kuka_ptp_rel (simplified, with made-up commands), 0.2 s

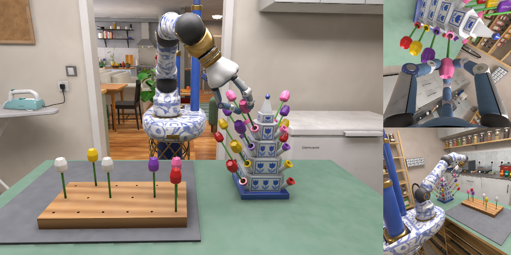R joints -4 47 13 52 30 77 -79, 633 258 324, -5 63 -78, 8 78 62, 27, tips 0 -22 146, 19 10 146, -18 10 146. Torso joints 585. Base. Camera 1293 88 452, -96 3 -28, 3 100 1

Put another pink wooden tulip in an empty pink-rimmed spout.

PTP_REL {A1 0.00, A2 0.09, A3 0.01, A4 0.09, A5 0.00, A6 -0.15, A7 -0.09}
GRIP(27.7)
SET_thumb({thumb_x 0.0, thumb_y -6.2, thumb_z 2.0})
SET_index({index_x 6.1, index_y 3.1, index_z 2.0})
SET_middle({middle_x -6.1, middle_y 5.0, middle_z 2.0})
